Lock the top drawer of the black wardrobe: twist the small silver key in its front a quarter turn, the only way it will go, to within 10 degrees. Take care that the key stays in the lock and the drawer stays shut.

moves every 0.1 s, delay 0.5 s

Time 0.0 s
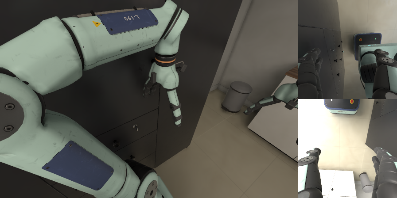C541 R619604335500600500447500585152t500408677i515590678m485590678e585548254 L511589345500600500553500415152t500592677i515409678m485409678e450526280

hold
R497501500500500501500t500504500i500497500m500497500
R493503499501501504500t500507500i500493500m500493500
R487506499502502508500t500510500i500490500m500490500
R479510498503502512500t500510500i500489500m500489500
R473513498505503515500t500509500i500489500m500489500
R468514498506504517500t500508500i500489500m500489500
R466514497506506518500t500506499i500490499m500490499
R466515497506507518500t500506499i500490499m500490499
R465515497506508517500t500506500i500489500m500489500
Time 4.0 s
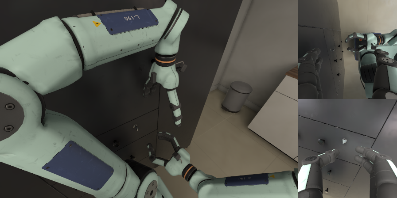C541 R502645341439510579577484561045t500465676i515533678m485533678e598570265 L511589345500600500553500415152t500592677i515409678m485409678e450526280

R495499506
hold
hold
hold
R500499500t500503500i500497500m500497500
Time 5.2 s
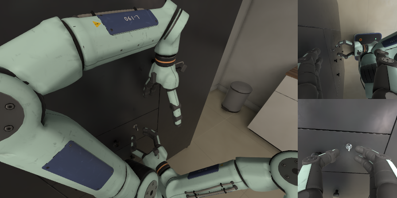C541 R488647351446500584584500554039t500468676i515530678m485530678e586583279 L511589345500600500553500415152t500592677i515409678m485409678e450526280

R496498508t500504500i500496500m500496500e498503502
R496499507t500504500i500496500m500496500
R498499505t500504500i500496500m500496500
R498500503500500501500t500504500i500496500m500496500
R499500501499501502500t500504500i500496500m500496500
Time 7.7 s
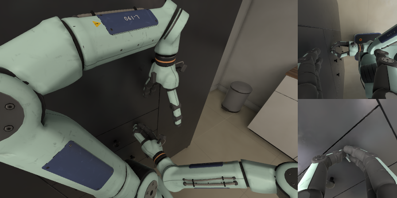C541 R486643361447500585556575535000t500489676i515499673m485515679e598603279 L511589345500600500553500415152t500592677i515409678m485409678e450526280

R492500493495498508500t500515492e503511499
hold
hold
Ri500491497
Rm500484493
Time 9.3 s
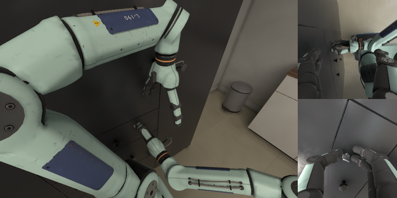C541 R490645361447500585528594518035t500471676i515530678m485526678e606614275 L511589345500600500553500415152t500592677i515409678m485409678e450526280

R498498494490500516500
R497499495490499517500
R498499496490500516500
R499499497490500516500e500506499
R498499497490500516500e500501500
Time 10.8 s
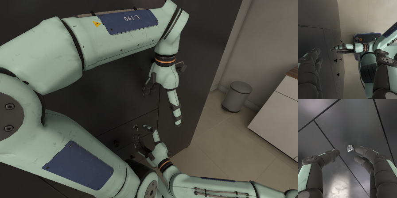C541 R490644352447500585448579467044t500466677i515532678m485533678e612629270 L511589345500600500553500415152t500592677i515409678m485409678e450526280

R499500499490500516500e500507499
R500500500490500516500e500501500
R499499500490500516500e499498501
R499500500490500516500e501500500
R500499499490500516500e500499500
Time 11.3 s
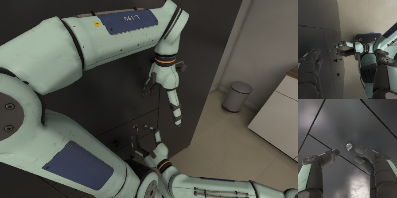C541 R489644352447500585427551454044t500466677i515532678m485533678e611630271 L511589345500600500553500415152t500592677i515409678m485409678e450526280

R500499500490500516500e500500500
R500500500491500515500e500500500
R500500500494500509500
R500500500498500503500
hold
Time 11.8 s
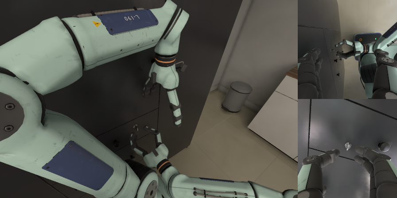C541 R489644351447500585417517447044t500466677i515532678m485533678e611630271 L511589345500600500553500415152t500592677i515409678m485409678e450526280

hold
R499500501t500502500i500498500m500499500
R498500502t500505500i500495500m500496500
R497500504i500495500
R496500506t500505500i500495500m500496500
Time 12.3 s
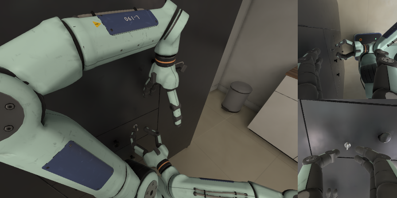C541 R489644351447500585415500447044t500466677i515532678m485533678e611631271 L511589345500600500553500415152t500592677i515409678m485409678e450526280

R495500507t500505500i500495500m500496500e493494506
R495500508t500505500i500495500m500496500e492491507
R495500509t500505500i500495500m500496500e492489507
R495500508t500505500i500495500m500496500e492487507
R496500507t500505500i500495500m500496500
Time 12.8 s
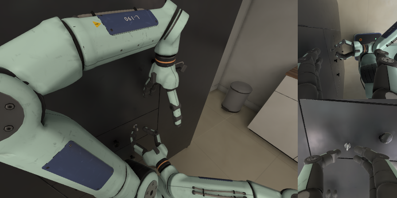C541 R488644353447500585415500447035t500471677i515528678m485529678e610630272 L511589345500600500553500415152t500592677i515409678m485409678e450526280

R496500505t500505500i500495500m500496500
R498499504t500505500i500495500m500496500
R498500502t500505500i500495500m500496500
R499500501501500499500t500505500i500495500m500496500
R499500501502500497500t500505500i500495500m500496500
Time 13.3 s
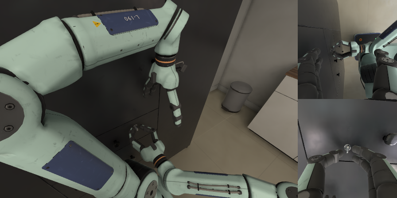C541 R485644358447500585415500447021t500479676i515521678m485524678e606625275 L511589345500600500553500415152t500592677i515409678m485409678e450526280

R499500501503500494500t500505500i500495500m500496500
R499499501505500492500t500499500i500495500m500496500
R498500501506500491500t500499500i500495500m500496501
R498500501507500489500i500499500m500496501
R499500501508500487500i500500499m500495500
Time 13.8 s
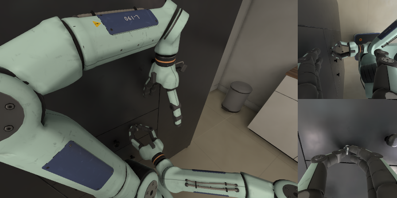C541 R484644359447500585415503447007t500486677i515514678m485518678e604624276 L511589345500600500553500415152t500592677i515409678m485409678e450526280

R499500500508500487500m500494500e494486503
R499500500509500486500t500502499i500496498m500499499
R499500499510500485500t500509496i500489496m500494497
R499501499509500486500t500518492i500483493m500489494
R499501500507500488500t500524489i500478491m500485493
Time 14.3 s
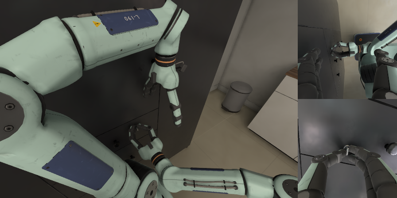C541 R483644359446500584418525448005t500485677i515512679m485512679e602616278 L511589345500600500553500415152t500592677i515409678m485409678e450526280

R499500500506500490500m500489495
R499501500505500492500t500523489i500477490
Rt500522489i500475489
Rm500498499
hold
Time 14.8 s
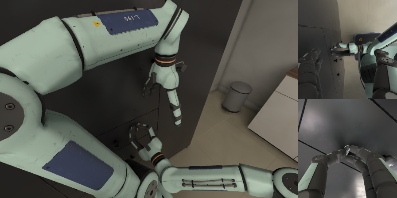C541 R483644359446500584428552454000t500485677i515514679m485501673e598608279 L511589345500600500553500415152t500592677i515409678m485409678e450526280

hold
R499502501499500501500t500511495i500487495m500499499
R499502501497500504500t500499500i500499500m500499500
R499502501495500507500i500501500m500501500e503513500
R500501501494501510500
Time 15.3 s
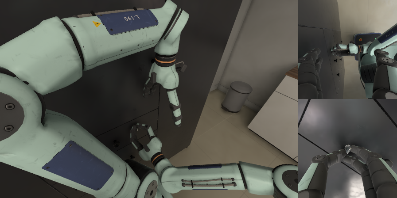C541 R483644359446500584431558456000t500486677i515516680m485498672e597605280 L511589345500600500553500415152t500592677i515409678m485409678e450526280

R500500501492501513500t500501499i500502500m500502500
R500500501490500515500
R501499501490499516500
R501499501490500517500t500501500e508526496
R501499501490500517500i500502501
R501500500490500516500i500503501
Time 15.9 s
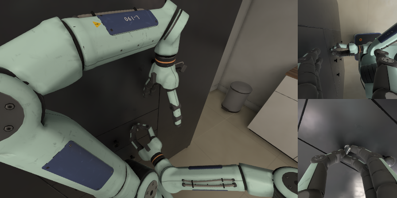C541 R483644359447500585425546453001t500483677i515516680m485498672e599611279 L511590345500600500553500415152t500592677i515409678m485409678e450526280

R501499500490500516500t500501500
R501500500490500517500
R502500501490500517500t500501500i500501500e503512497
R502500501490500516500e502506498
R501500500490500516500i500498499m500507503e502500499
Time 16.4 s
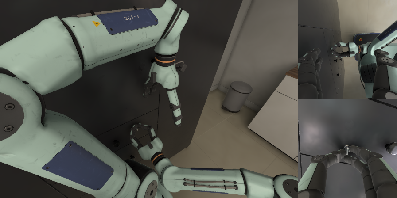C541 R483643359447500584416512447001t500484677i515516679m485499672e603621277 L511589345500600500553500415152t500592677i515409678m485409678e450526280

R502501500490500516500i500497499m500508503e501502499
R502500500490500516500i500496499m500509504e502498499
R501501500490500516500m500507503e502500499
R501501500490500516500i500497499m500506503e502500499
R501501500490500516500e501503499
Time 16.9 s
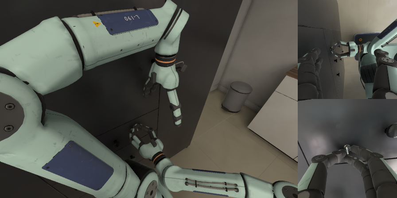C541 R484644360447500585418475448002t500485677i515518680m485500672e605627276 L511589345500600500553500415152t500592677i515409678m485409678e450526280

R501501500490500516500e502501499
R501501501489500517500e502501499
R501501501489500516500m500501500e500499500
R501501500490500516500e499501500
R500501500490500516500e500500500
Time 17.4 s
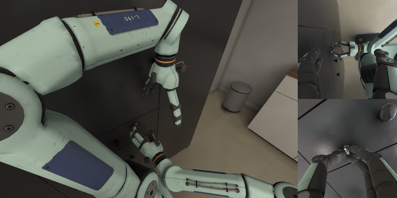C541 R485644360447500585431442456005t500485677i515514679m485511677e605628275 L511589345500600500553500415152t500592677i515409678m485409678e450526280

R501501500490500516500e501503499
R500501500490500516500e500501500
R500501500490500516500t500501500e500501500
R500501500491500514500e500501500
R500501500492500513500e500500500
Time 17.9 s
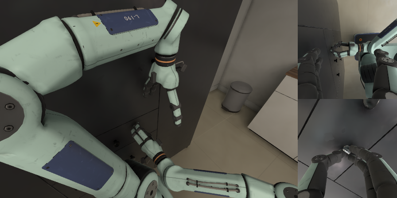C541 R485645360447500585453417470006t500485677i515513678m485513678e606628275 L511589345500600500553500415152t500592677i515409678m485409678e450526280

R500501500493500511500
R499501500494500509500e501499500
R499501500496500507500e500496501
R499500499497500506500t500501499e499498501
R499500499497500504500i500498499
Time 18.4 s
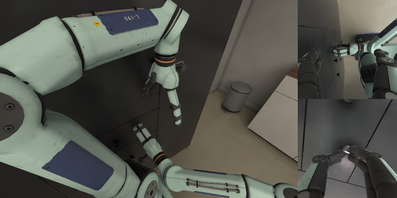C541 R486645360447500585479403487005t500485677i515513678m485513678e606628275 L511589345500600500553500415152t500592677i515409678m485409678e450526280

hold
Ri500496498
Ri500495498
R498501499500499500500t500503500i500497499m500499500
R498501499503499496500t500505500i500498499m500495500
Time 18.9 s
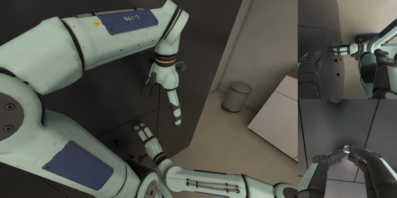C541 R486645360447500585493400495007t500485677i515515679m485513678e606628275 L511589345500600500553500415152t500592677i515409678m485409678e450526280

R498500499505500492500
R498499499507500488500t500506499i500498499m500495500
R498499499509500486500t500505498i500494498m500498499
R498499499510500485500t500513494i500488496m500493497
R498498499509500486500t500521489i500481493m500487493
R499498499507500489500t500522489i500482493m500486493
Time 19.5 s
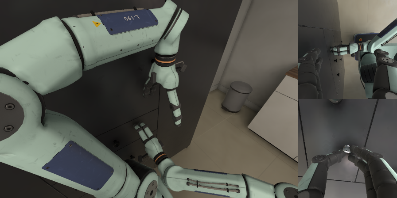C541 R486646360446500584490401493005t500486677i515517679m485511678e605626275 L511589345500600500553500415152t500592677i515409678m485409678e450526280

R499498499505500493500
hold
R499499498499500500500
R499499498497499504500
R499500499495499508500
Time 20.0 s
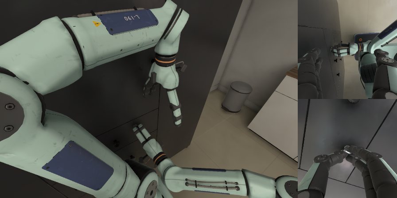C541 R486645360447500585466408479000t500492675i515510677m485503675e603616277 L511589345500600500553500415152t500592677i515409678m485409678e450526280

R499500499493500511500
R499500498492500513500
R499500499492500514500
R499500499491500514500
R499500499492500513500
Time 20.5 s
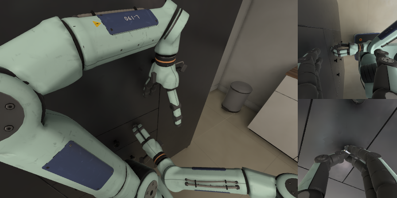C541 R486645360446500584467408479000t500493675i515510677m485503675e604617277 L511589345500600500553500415152t500592677i515409678m485409678e450526280

R499500498493500512500m500489495
R499500498494499510500
R499499499496499508500e501503499
R499499499498500504500
hold
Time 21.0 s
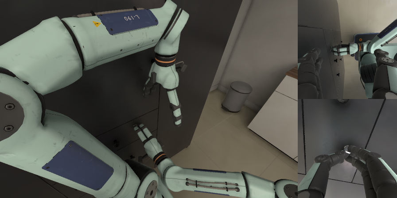C541 R486646360447500585489401494000t500494675i515509677m485503675e605626275 L511589345500600500553500415152t500592677i515409678m485409678e450526280

hold
R499499499499500503500
R499499499497500505500e500501500
R499499499495500508500e499497501
R499499499493500511500e500501500
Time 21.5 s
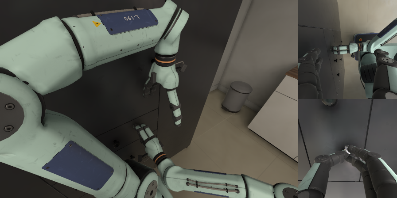C541 R486646360447500585503400502000t500494675i515509677m485503675e606628275 L511589345500600500553500415152t500592677i515409678m485409678e450526280

R499500499491499514500e499501500
R499500499490499516500e501503499
R498500499490500517500e498502501
R498500499490500517500e498502501
R498499499490500516500e499498501
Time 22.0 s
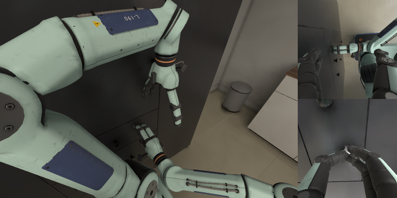C541 R486646360447500585513401508000t500494675i515509677m485503675e606629275 L511589345500600500553500415152t500592677i515409678m485409678e450526280

R498499500490500516500e498501501
R498499500490500517500e499500501
R499499499490500517500
R499499500490500516500e501510498
R499499500490500515500e500506499
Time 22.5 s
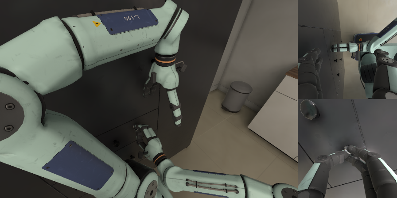C541 R485647360447500584541412526000t500494675i515509677m485503675e605629275 L511589345500600500553500415152t500592677i515409678m485409678e450526280

R499499500491500514500t500516492i500488495m500491496e499503500
R499499500492500513500t500515492i500489495
R499498500494500511500t500516492i500488495e501509498
R499498500496500508500t500518491i500486494m500489495
R499498500497500505500t500516492i500488495m500490496
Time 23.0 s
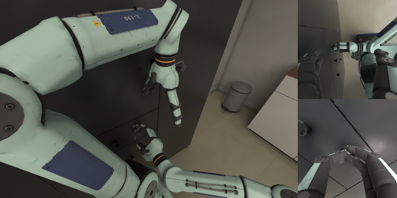C541 R485648360447500584564435541000t500494675i515509677m485503675e606633274 L511589345500600500553500415152t500592677i515409678m485409678e450526280

Rt500518491i500486494m500489495
R500498500500500501500
Rt500518490
Rm500488494
hold
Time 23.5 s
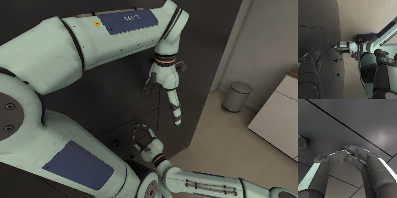C541 R485648360446500584575455548000t500494675i515509677m485503676e606637274 L511589345500600500553500415152t500592677i515409678m485409678e450526280

Rm500489495
Rt500506495i500496497m500500498
Rt500486501i500514501m500513501
R501498499t500470501i500528501m500531502
R501498497t500470502i500529502m500529503
R501501497t500474501i500521501m500524502
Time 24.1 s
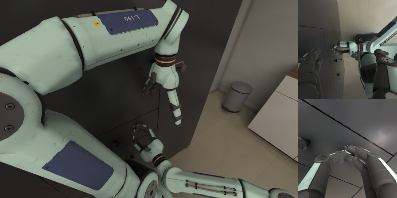C541 R485648360446500584576456548000t500494675i515509677m485503676e606637273 L511589345500600500553500415152t500592677i515409678m485409678e450526280

R501502498t500488500i500509500m500513500
R503501496t500496500m500507500
R505500493
R507500488
R510500484t500501500
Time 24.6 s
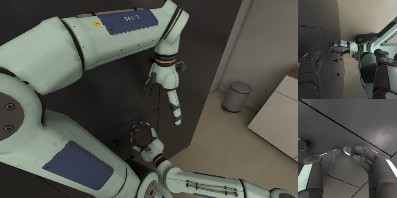C541 R485647359446500584576456548048t500464676i515536678m485532678e606637273 L511589345500600500553500415152t500592677i515409678m485409678e450526280

R513500479
R516500476
R516500475
R515500477
R512500481
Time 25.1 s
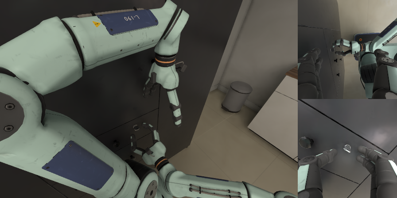C541 R488648354446500584576456548057t500459676i515539678m485538678e610637270 L511589345500600500553500415152t500592677i515409678m485409678e450526280

R509500485
R506500491
R504500495
hold
hold
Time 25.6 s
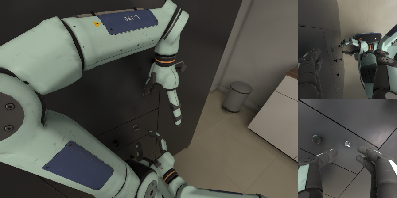C541 R496648342447500584576456548056t500460676i515539678m485538678e619638262 L511589345500600500553500415152t500592677i515409678m485409678e450526280

hold
hold
hold
hold
hold
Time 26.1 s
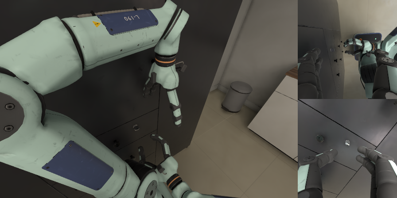C541 R498648339446500584576456548056t500460676i515539678m485538678e621638260 L511589345500600500553500415152t500592677i515409678m485409678e450526280

hold
hold
hold
hold
hold
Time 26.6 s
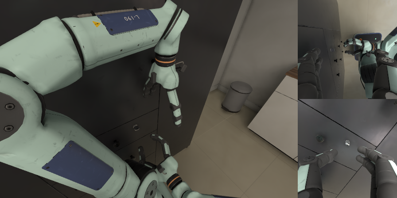C541 R498648339446500584576456548056t500460676i515539678m485538678e621638260 L511589345500600500553500415152t500592677i515409678m485409678e450526280

hold
hold
hold
hold
hold
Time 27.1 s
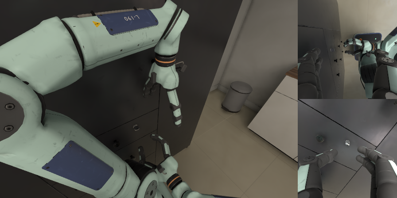C541 R498648339446500584576456548056t500460676i515539678m485538678e621638260 L511589345500600500553500415152t500592677i515409678m485409678e450526280

done
